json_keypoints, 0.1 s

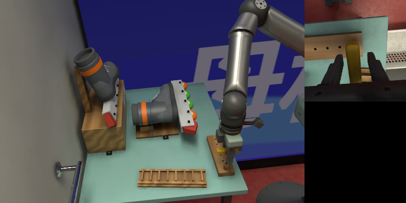R 483 140 97, 0 0 -100, 2 100 0, 42. Base. Camera 750 792 833, -2 -81 -58, -99 8 -7
{"arm": {"points": [483.3, 139.8, 216.6, 482.8, 108.7, 96.7, 483.8, 170.3, 96.6]}, "base": [0.0, 0.0, 0.000]}

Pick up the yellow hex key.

{"arm": {"points": [483.0, 139.5, 210.0, 482.7, 108.4, 90.0, 483.6, 170.0, 89.9]}, "base": [0.1, 0.0, 0.000]}
